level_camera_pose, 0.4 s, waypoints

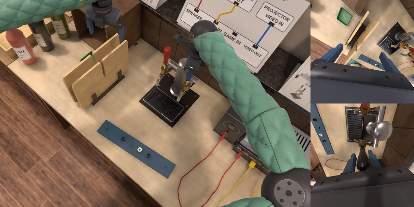R 186 783 537, 0 100 0, 40 0 92, 36. L -142 732 668, 0 100 0, 96 0 -27, 110. Base. Camera 1073, 6 89 45, 100 -6 0
R546696384500600500540500592036 L464683417500600500596500473110 B500500500

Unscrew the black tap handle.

R546696384500600500540500592000 L465683417 B500499500
